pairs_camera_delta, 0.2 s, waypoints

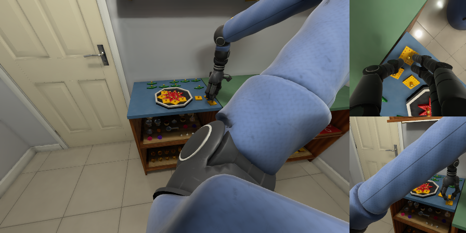R 252 -133 854, 0 77 63, -71 45 -55, 18, tips 0 -21 177, 15 20 178, -15 19 178. Base. Head -64 39. Camera 1271, 0 -77 -63

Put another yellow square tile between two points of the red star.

position x=-1 y=+0 z=+1 grip=+1 thumb thumb_x=+0 thumb_y=+0 thumb_z=+0 index index_x=+0 index_y=+0 index_z=+0 middle middle_x=+0 middle_y=+0 middle_z=+0
